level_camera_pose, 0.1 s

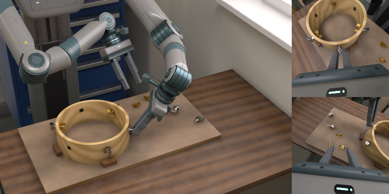R -45 1053 1580, 43 77 -47, -72 -3 -69, 52. L -25 1073 1321, -52 85 4, 6 0 100, 15. Camera 1152, 0 58 82, 100 -1 0
R489763645543577453428497431052 L494768580448585504506500600015

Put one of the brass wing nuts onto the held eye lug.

R488768644536571439414499449052 L493768580447585504506500600000
